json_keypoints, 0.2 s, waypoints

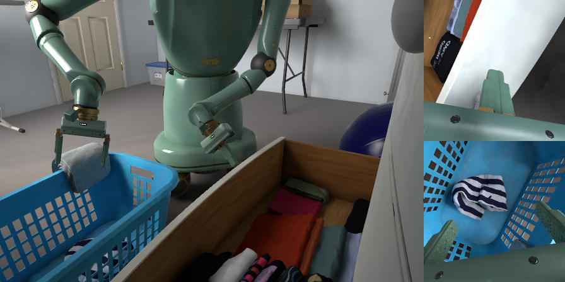R 431 -444 373, 25 -22 -94, -6 -98 21, 110. L 427 12 307, 67 39 -63, -31 -62 -72, 0. Camera 1236 -246 741, -90 21 -39, 23 97 -1
{"right": {"points": [401.9, -418.1, 486.5, 435.1, -380.7, 359.6, 427.8, -507.3, 386.7]}, "left": {"points": [346.4, -34.1, 383.0, 424.0, 6.1, 300.2, 430.3, 18.6, 314.5]}}

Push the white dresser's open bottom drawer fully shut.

{"right": {"points": [401.8, -418.5, 486.5, 434.7, -380.7, 359.7, 428.0, -507.4, 386.5]}, "left": {"points": [369.5, -10.4, 382.1, 447.8, 29.5, 299.8, 454.0, 42.1, 314.4]}}
